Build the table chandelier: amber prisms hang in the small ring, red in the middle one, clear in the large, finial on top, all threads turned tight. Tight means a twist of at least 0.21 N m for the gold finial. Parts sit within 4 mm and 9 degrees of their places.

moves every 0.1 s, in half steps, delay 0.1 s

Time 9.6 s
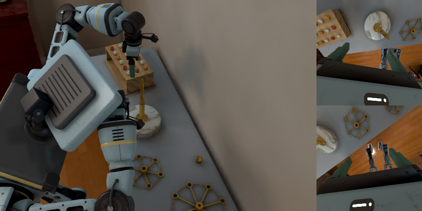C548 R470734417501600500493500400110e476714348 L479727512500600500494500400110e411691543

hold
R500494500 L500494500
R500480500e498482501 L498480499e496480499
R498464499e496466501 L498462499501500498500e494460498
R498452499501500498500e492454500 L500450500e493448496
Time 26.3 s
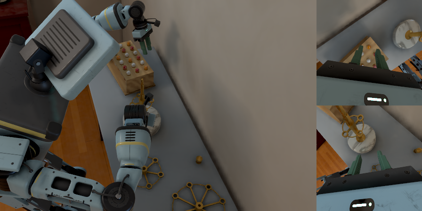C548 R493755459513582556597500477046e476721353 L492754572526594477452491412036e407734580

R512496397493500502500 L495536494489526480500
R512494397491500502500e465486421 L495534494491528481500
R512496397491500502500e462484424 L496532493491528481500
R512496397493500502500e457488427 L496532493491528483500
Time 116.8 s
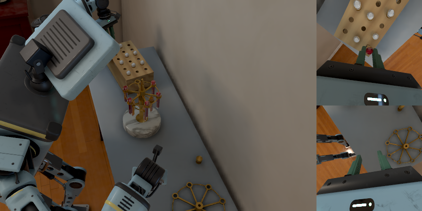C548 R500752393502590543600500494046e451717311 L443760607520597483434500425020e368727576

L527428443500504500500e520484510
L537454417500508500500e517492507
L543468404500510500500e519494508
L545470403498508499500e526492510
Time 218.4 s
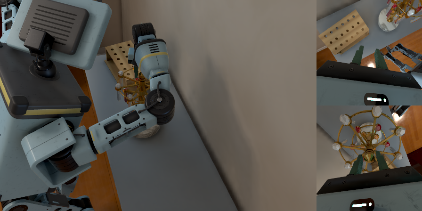C548 R489728499500600500400500506038e506694427 L436722556541590485466500406033e340696576

hold
hold
hold
R500500500500526500500e498490499 Le498500499
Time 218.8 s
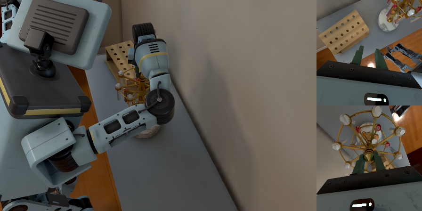C548 R489728499500600500400500506027e506694427 L436722556541590485466500406033e340696576

R500500500498570499500e493468494
R500500500498600499500e495462490 Le506506502
R500500500498608499500
R502500501498610499500e495480496
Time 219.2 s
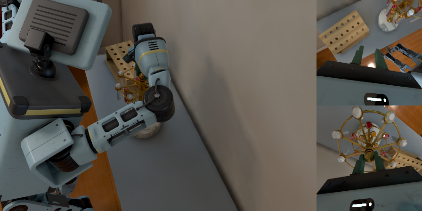C548 R489728499500600500419500558027e505689425 L436722556541590485466500406033e340696576

R502500501499608498500
R502500501499610498500
R502500501498610499500e495482494
R502500501498610499500
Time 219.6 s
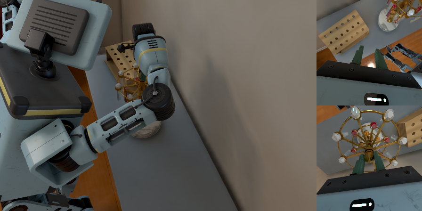C548 R489728499500600501488499599027e504686425 L436722556541590485466500406033e340697576

R502500501498610499500e493478496
R502500501498610499500
R500500500496610499500
R501500498496608499500e489476501
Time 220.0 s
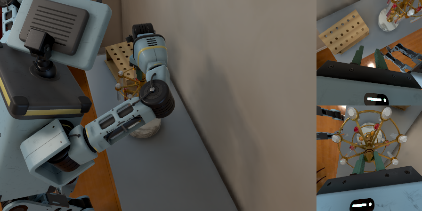C548 R489728499500600501566499575027e503682423 L435722556541590485466500406033e340697576

R501500498498606499500
R500502500498606499500
R500502500498606501500
R500502500500608500500
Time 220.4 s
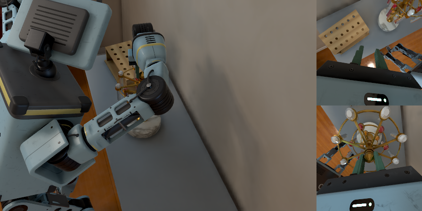C548 R489728499500600500599500514027e502678423 L436722556541590485466500406033e340696576

R500502500500608500500
R501502498498608499500e488476499
R501502498498610499500
R500502500498610499500e485476500
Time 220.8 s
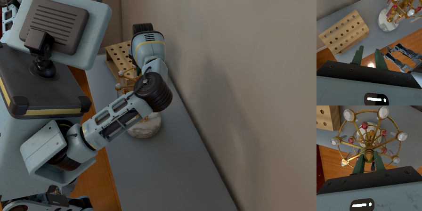C548 R489728499500600500570500429027e500674423 L436722556541590485466500406033e340696576

R500502500498610499500
R500502500498608499500e481474501
R500502500498610499500
R500502500498608499500e479472502
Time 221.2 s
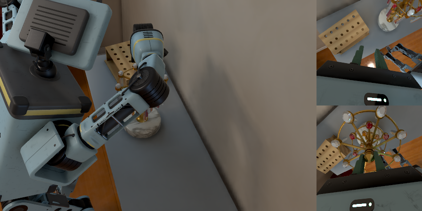C548 R489728499500600501494501400027e496668423 L436722556541590485466500406033e340696576

R500502500498608499500
R500502500498608499500
R500502500498608499500e473472507
R500502500498588499500
